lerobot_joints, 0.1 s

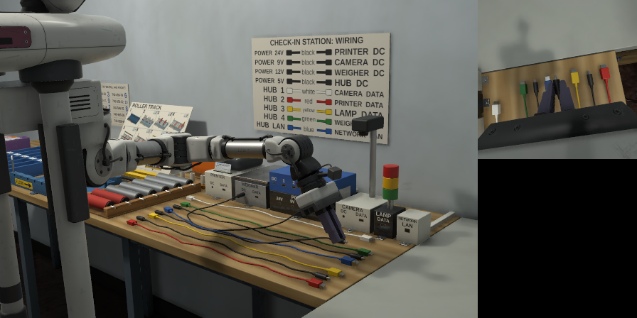R joints -22 83 87 107 -85 -65 2, 658 -365 74, 3 -50 -87, -100 -6 -1, 11. Torso joints 604. Base. Camera -360 -1030 523, 71 67 -21, 68 -73 -4
{"j1.pos": -21.9, "j2.pos": 82.8, "j3.pos": 87.1, "j4.pos": 107.4, "j5.pos": -84.6, "j6.pos": -65.0, "j7.pos": 2.0, "grip.pos": 10, "t1.pos": 604.0, "forward.pos": 0.0, "left.pos": 0.0, "turn_left.pos": 0.0}

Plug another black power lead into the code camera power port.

{"j1.pos": -22.9, "j2.pos": 85.1, "j3.pos": 85.7, "j4.pos": 108.9, "j5.pos": -82.0, "j6.pos": -66.2, "j7.pos": -9.0, "grip.pos": 0, "t1.pos": 603.9, "forward.pos": 0.2, "left.pos": 0.0, "turn_left.pos": 0.0}
